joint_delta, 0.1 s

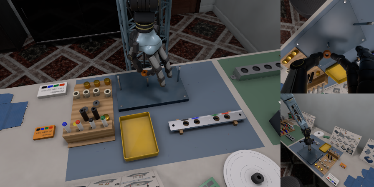R joints 24 31 -2 132 -2 14 -62, 497 -218 119, 4 -5 -100, 78 62 0, 21, tips 0 -24 175, 30 97 176, 0 20 177, -30 97 176. Torso joints 602. Base. Camera 1010 -391 620, -62 18 -77, 34 94 -6

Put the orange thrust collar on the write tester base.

R490518501508502478508485t500510496i500498501m500484494r500498501 B500500500
